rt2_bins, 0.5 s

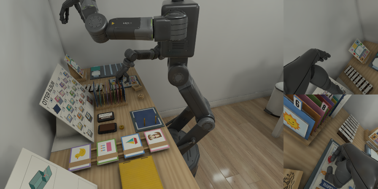R 343 -77 815, -13 -5 -99, 92 35 -14, 6, tips 17 32 106, 18 62 108, 7 43 74, -10 40 66, -22 39 59. L 562 -5 1267, 1 -5 -100, -100 6 -2, 96, tips 15 12 123, 21 -106 124, 4 -106 125, -13 -107 122, -28 -104 102. Base. Camera 56 984 1419, 12 -83 -54, -99 -12 -5

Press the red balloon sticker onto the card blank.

0 128 129 118 128 128 128 239 128 128 128 128 128 128 128 128 128 128 128 128 128 128 128 128 128 128 128 128 128 0 128 128 128 128 128 128 128 128 128 128 128 128 128 128 128 128 128 128
